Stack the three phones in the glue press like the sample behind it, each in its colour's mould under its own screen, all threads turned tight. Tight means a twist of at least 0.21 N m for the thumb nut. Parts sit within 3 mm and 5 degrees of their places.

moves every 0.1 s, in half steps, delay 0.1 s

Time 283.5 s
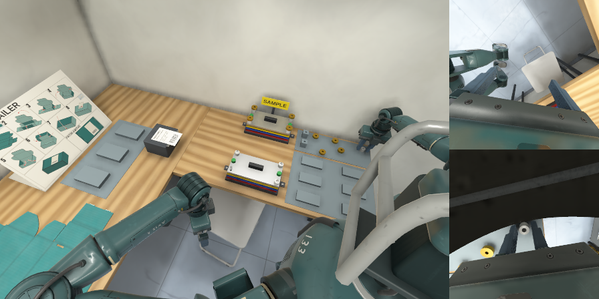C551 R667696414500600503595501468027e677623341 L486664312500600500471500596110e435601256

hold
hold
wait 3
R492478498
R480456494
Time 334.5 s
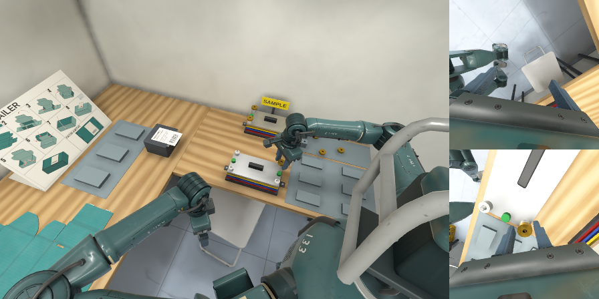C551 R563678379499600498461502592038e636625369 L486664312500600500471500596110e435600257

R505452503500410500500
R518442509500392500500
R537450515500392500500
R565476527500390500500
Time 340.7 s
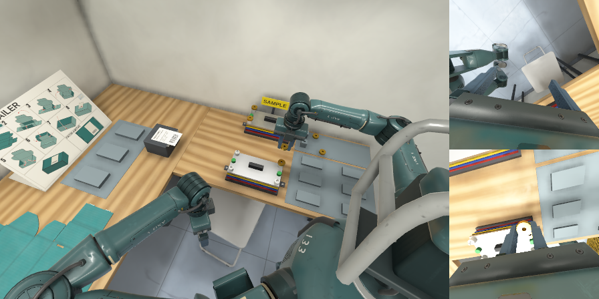C551 R562666390499600498595500468027e633619370 L486664312500600500471500596110e435601257

R392500469
R392502469
R394502470
R395502468
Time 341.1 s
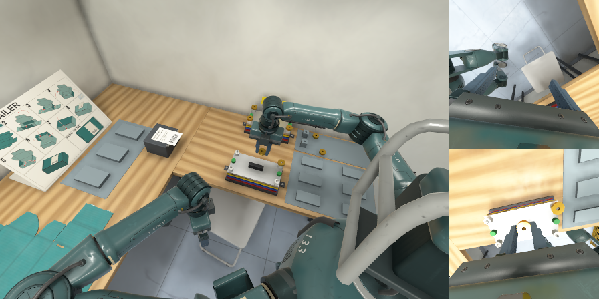C551 R539666383500600498595500468027e612618371 L486664312500600500471500596110e435601257

R397504469
R410512474
R430522479
R457534487
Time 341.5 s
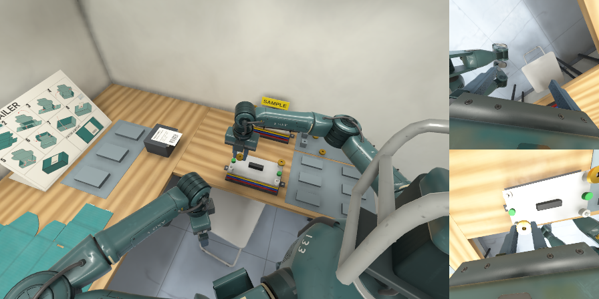C551 R520666378500600498595500468027e591618367 L486664312500600500471500596110e435601257

R480538494
R494528499
hold
hold
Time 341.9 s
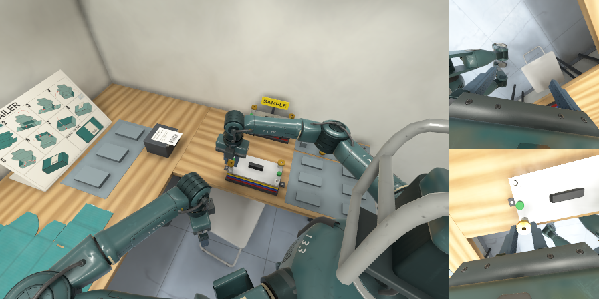C551 R512674376500600499595500468027e585621365 L486664312500600500471500596110e435601256

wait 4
R501500498
R501500494497500501500
R501502494
R500506496
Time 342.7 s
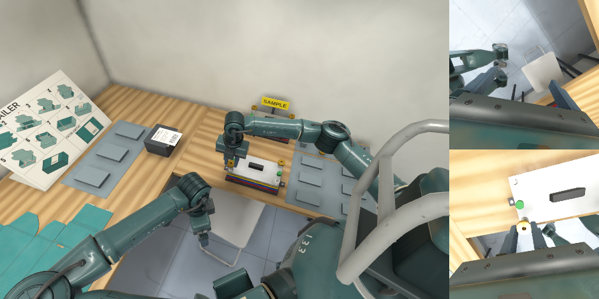C551 R512674375499600498595500468027e586621365 L486664312500600500471500596110e435601256

R501510498
R500512500
R500510500
hold
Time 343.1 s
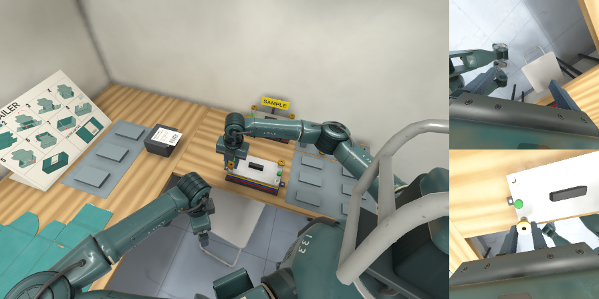C551 R512675375499600498595500468027e586622365 L486664312500600500471500596110e435601256

hold
hold
R498502499500542500505
R498502499500586500500
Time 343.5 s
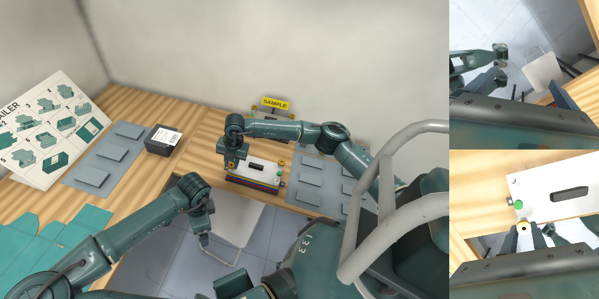C551 R512676375499600497595500468027e586622365 L487664312500600500471500596110e435601256

R498502499500604500500
R500502500498606499500
R501502498498606499500
R501502498499608497500
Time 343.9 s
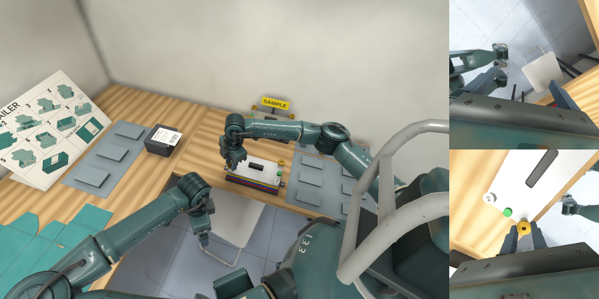C551 R512676375498600498545499411027e586623365 L486664312500600500471500596110e435601256

R501502498498606499500
R499502497498606499500
R499502497496606498500
R500502496496608498500
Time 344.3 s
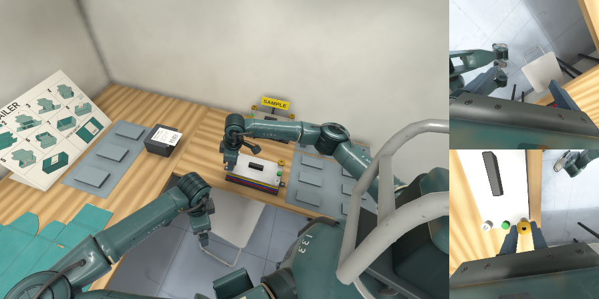C551 R512676375499600498471498404027e586623365 L487664312500600500471500596110e435601256

R500502496498608499500
R500502496498606499500
R500502496498606499500
R500502496498606499500
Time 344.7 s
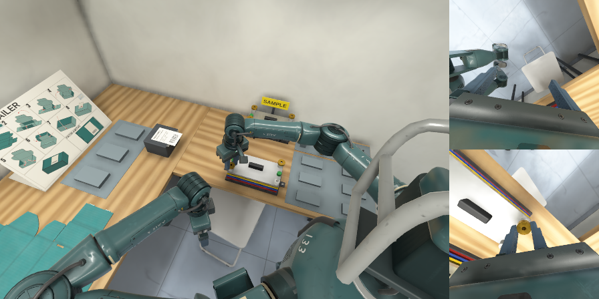C551 R512676375499600498412498452027e586624365 L487664312500600500471500596110e435601257

R498502495496606500500
R498502495496606500500
R498502495498606499500
R498502495498606499500
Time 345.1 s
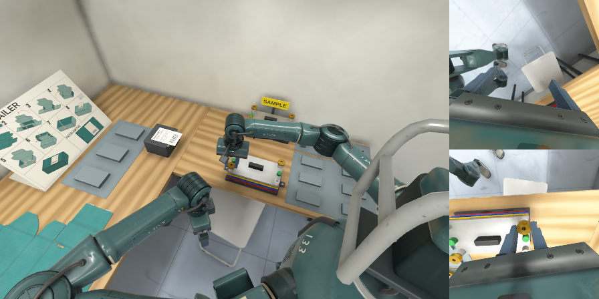C551 R512676375499600498401499517027e586625365 L487664312500600500471500596110e435601256

R498502495498606499500
R498502495498606499500e498500499
R496502495497606501500
R496502495497600501500
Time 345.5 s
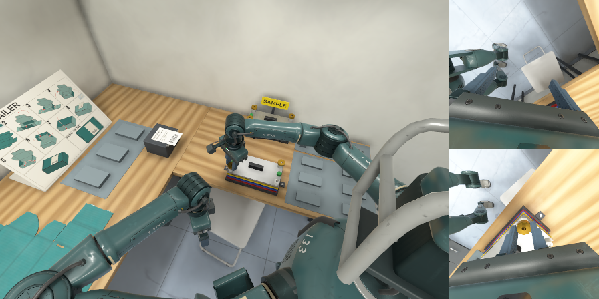C551 R513676375499600498449501586027e586625365 L487664312500600500471500596110e435601257

R496502495497564501500
hold
hold
R496502495497500501500
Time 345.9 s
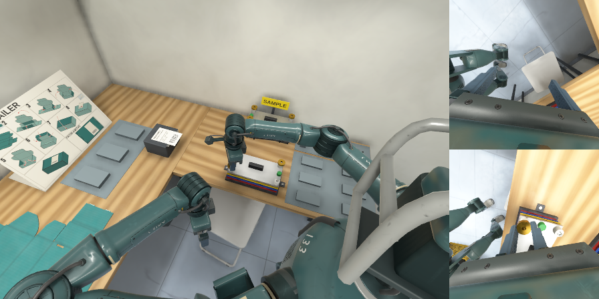C551 R513676375499600498485501599027e586626365 L487664312500600500471500596110e435600257

hold
hold
R500500500500500500500
hold
hold
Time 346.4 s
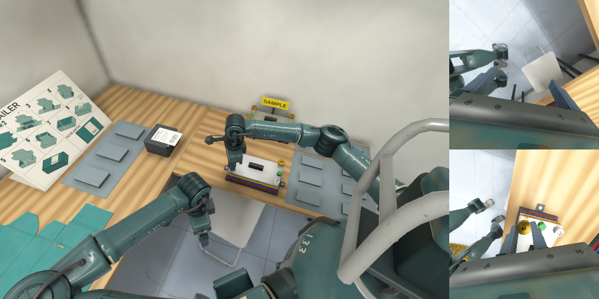C551 R513676375499600499486501599027e586626365 L486664312500600500471500596110e435600257

hold
R496500498497452501511
R496502495497406501500
R496502495499386502500
R500500500502386501500
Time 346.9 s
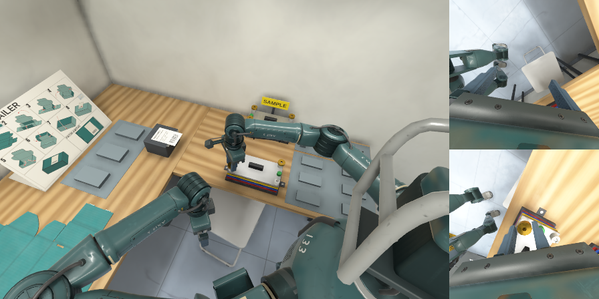C551 R512676375499600497455502589037e586625365 L486664312500600500471500596110e435600257

R502500501502386501500
R502500501500386500500
R500500500500386500500
R500500500502386501500
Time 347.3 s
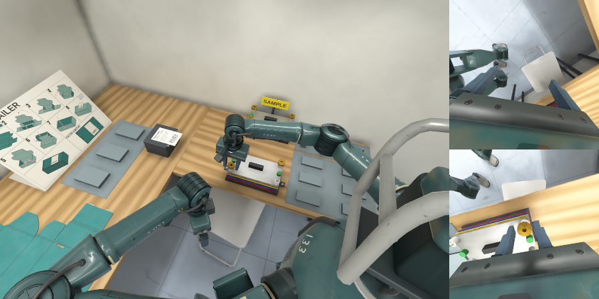C551 R512676375499600497404500528038e586624365 L486664312500600500471500596110e435600257

R500500500501386503500
R500500500499386502500
R499500502500386500500
R500500500502386501500
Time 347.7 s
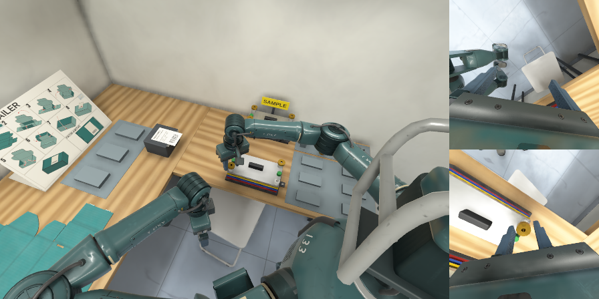C551 R512676375499600497415497448038e586623365 L487664312500600500471500596110e435600257

R500500500502386501500
R500500500500386500500
R500500500499386502500
R500500500499386502500
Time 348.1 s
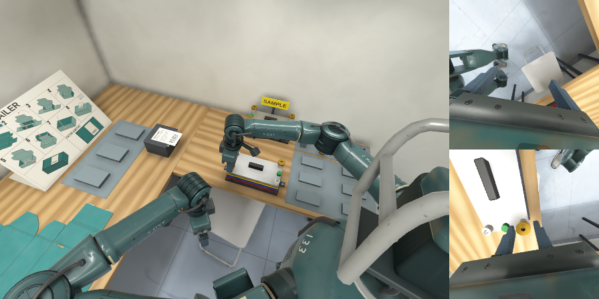C551 R512676375499600498470498405038e586622365 L487664312500600500471500596110e435600257

R500500500502386501500
R500500500502386501500
R500500500499386502500
R500500500499388502500
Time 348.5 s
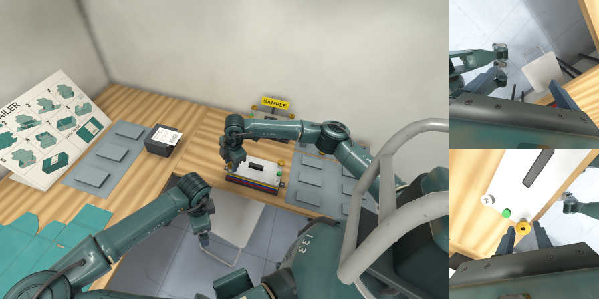C551 R512676375499600498550499413038e586622365 L486664312500600500471500596110e435600257

R500500500502386501500
R500500500502386501500
R500500500500386500500
R500500500500386500500e498504499
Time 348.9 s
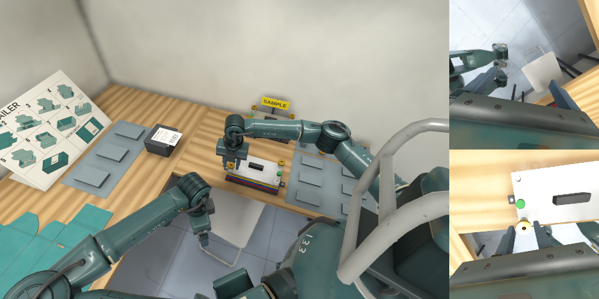C551 R512676375499600498599501488038e586621365 L486664312500600500471500596110e435600257

R500500500500386500500
R500500500500386500500
R499498502501386503500
R500500500501394503500
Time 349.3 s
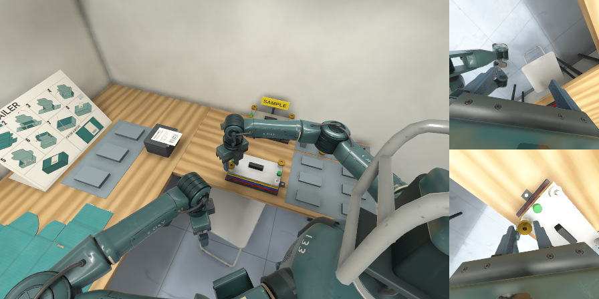C551 R512676375499600497583502556038e586621365 L486664312500600500471500596110e435601256

R500500500500432500500
R500500500500474500500
hold
R500500500500500500500
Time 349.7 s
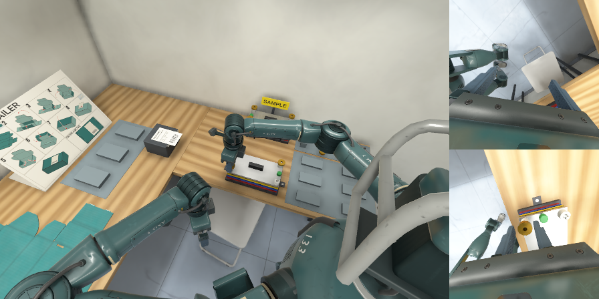C551 R512676375499600497535503593038e586621365 L486664312500600500471500596110e435601256

hold
R500502500500508500485
R500500500500546500500
R500500500500588500500
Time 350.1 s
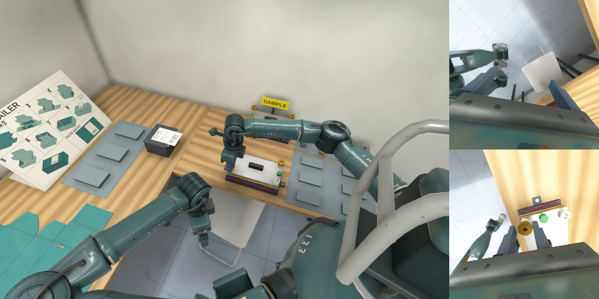C551 R512676375499600498540503591030e586621365 L486664312500600500471500596110e435601256

R500500496498608499500
R499500497498614499500
R500500496498614499495
R500500496498614499500
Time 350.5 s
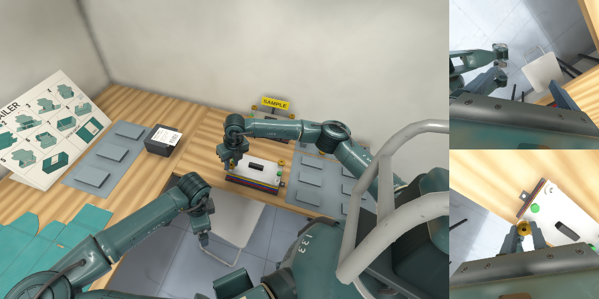C551 R512676375499600498588502547027e586621365 L486664312500600500471500596110e435601256

R498500495498614499500
R498500495498616499500
R498500495498614499500
R497500496498614499500
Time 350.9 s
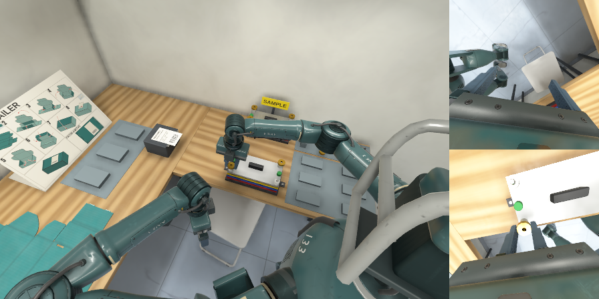C551 R512676375499600498590500457027e586622365 L487664312500600500471500596110e435601256

R497500496496614498500
R497500496496614500500
R497500496497614501500
R497500496498616499500
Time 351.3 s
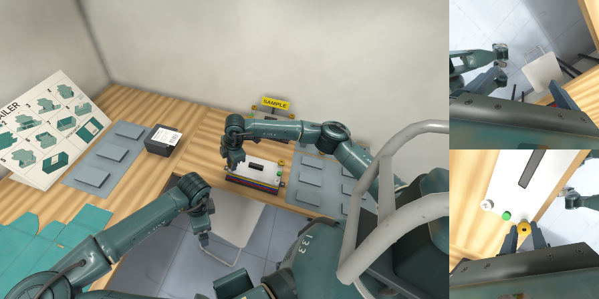C551 R512676375499600498531498405027e586622365 L487664312500600500471500596110e435601256

R497500496498616499500
R497500496498614499500
R497500496497614501500
R497500496497616501500
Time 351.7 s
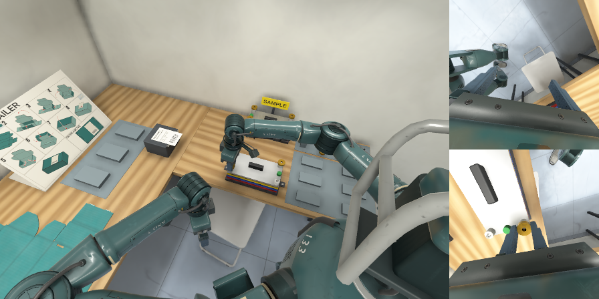C551 R512676375499600498451498413027e586622365 L487664312500600500471500596110e435601256

R497500496498614499500
R497500496498614499500
R496500498498614499500e499510497
R496500498498614499500
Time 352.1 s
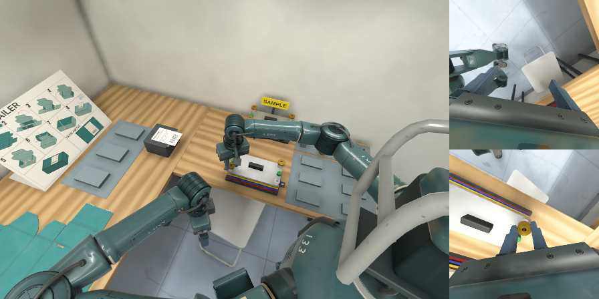C551 R512677375499600498403499477027e586623365 L487664312500600500471500596110e435601256

R499500497498616499500
R499500497498616499500
R499500497498614499500
R499500497498614499500
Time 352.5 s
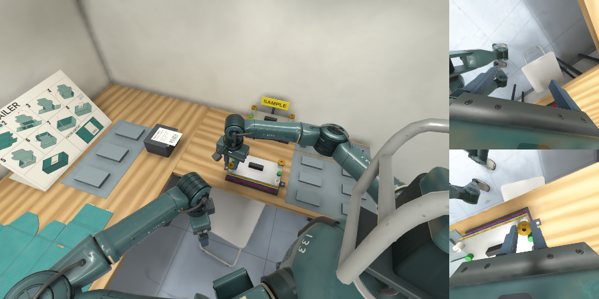C551 R512677375499600498417500556027e586625365 L486664312500600500471500596110e435601257

R499500497498614499500
R499500497498606499500
R499500497498568499500
hold
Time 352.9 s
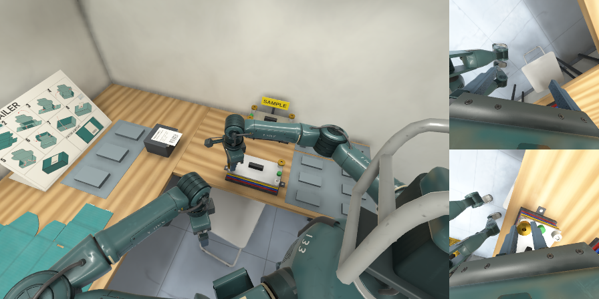C551 R512677375499600498473501596027e586625365 L486664312500600500471500596110e435601257

R499500497498504499500
hold
R499500497497492501511
R499500497497454501500
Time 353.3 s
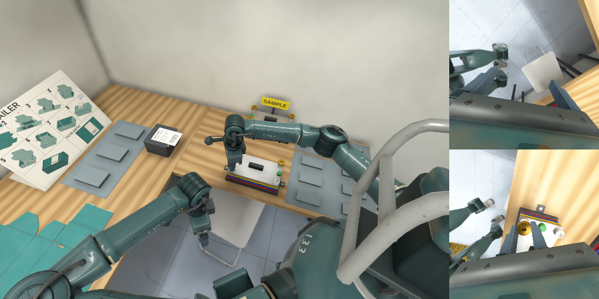C551 R512677375499600498484502599027e586626365 L487664312500600500471500596110e435601257

R500500500500412500500
R500500500500390500500
R500500500500386500500
R500500500502388501500
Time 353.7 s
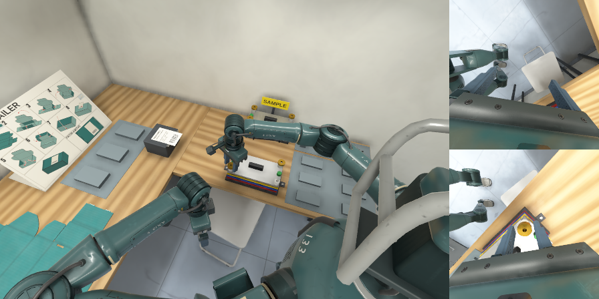C551 R512677375499600497430501571038e586625365 L486664312500600500471500596110e435601256

R500500500501386503500
R500500500499386502500
R502500501500386500500
R500500500502386501500
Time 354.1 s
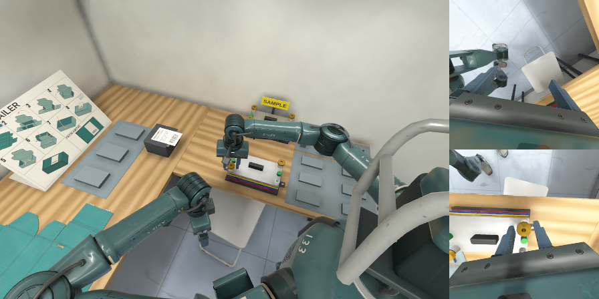C551 R512677375499600497400499497038e586624365 L486664312500600500471500596110e435601257

R500500500502386501500
R500500500501386503500
R500500500499386502500
R500500500500386500500
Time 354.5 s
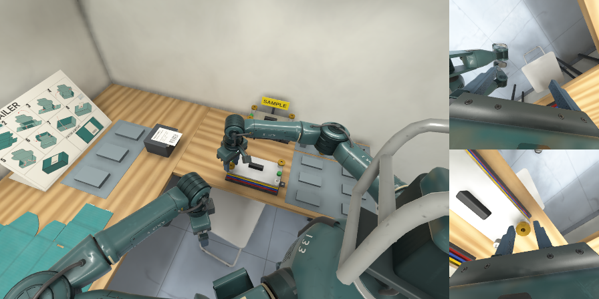C551 R512677375499600498427497432038e586623365 L486664312500600500471500596110e435601257

R500500500502388501500
R500500500502386501500
R500500500500386500500
R500500500500386500500
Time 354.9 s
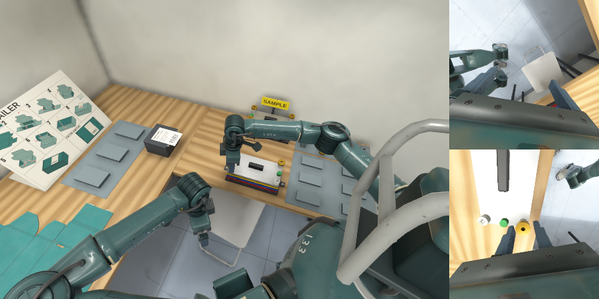C551 R512677375499600498511498401038e586622365 L486664312500600500471500596110e435601257

R500500500499386502500
R500500500499386502500
R500500500501386503500
R500500500502388501500
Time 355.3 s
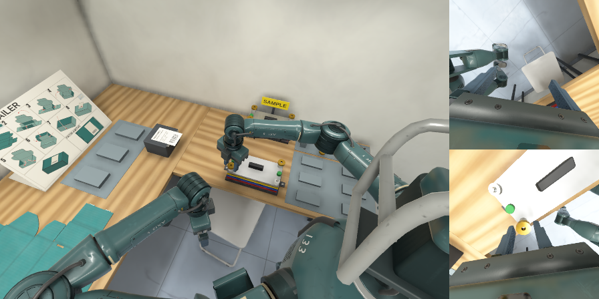C551 R512677375499600497580499440038e586622365 L486664312500600500471500596110e435601257

R500500500502388501500
R500500500500386500500
R500500500500386500500
R500500500500386500500
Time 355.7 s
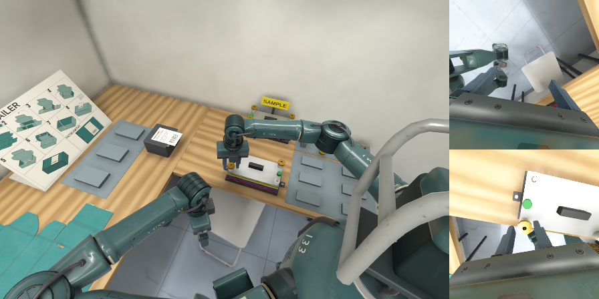C551 R512677375499600497598501518038e586621365 L486664312500600500471500596110e435601257

R500500500500386500500
R500500500500386500500
R500500500501394503500
R500500500499432502500
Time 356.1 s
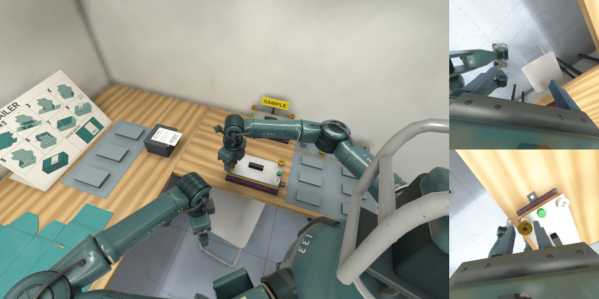C551 R512677375499600497555503584038e586621365 L486664312500600500471500596110e435601257

R500500500500474500500
R500500500
hold
R500500500500508500485
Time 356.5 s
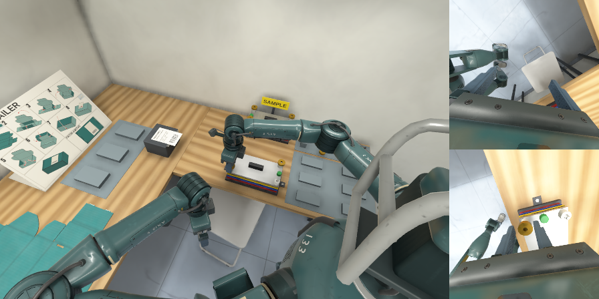C551 R512677375499600497536503593038e586621365 L486664312500600500471500596110e435601257

R500500500500546500500e500506500
R500500500500586500500
R500500496498608499500
R500500496498614499500
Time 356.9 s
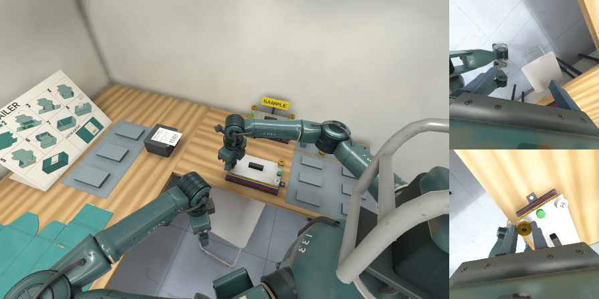C551 R512677375499600498570502571028e586621365 L486664312500600500471500596110e435601257

R497500496498616499494
R497500496498616499500
R499500497498616499500
R499500497498614499500
